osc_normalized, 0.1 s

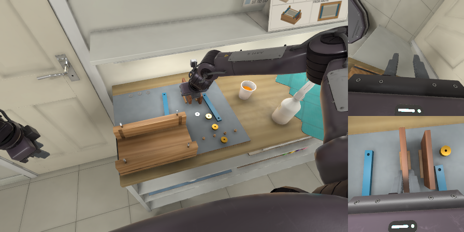R 646 -244 72, 50 -1 -87, -1 -100 0, 11. L 469 328 150, 18 0 -98, 85 50 15, 32. Base. Head -16 54. Camera 127 -20 659, 56 -16 -81, -28 -96 0

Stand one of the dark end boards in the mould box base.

[-0.039, 0.035, 0.030, 0.025, -0.001, 0.001, 1.00, 0.000, 0.000, 0.000, 0.000, 0.000, 0.000, 0.43, 0.000, 0.000, 0.000, 0.000, 0.000]
